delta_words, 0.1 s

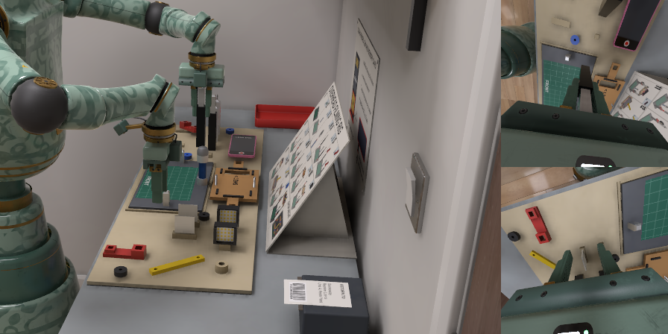R -166 632 1331, 0 100 0, 6 0 100, 47. L -103 570 1688, 0 100 0, 100 0 -4, 21. Base. Camera 741, 2 39 92, 100 -4 0

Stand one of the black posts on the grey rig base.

R left 15 down 20 near 45 tipaway 0 L left 13 up 8 near 49 tipaway 0 close 21 B500500500
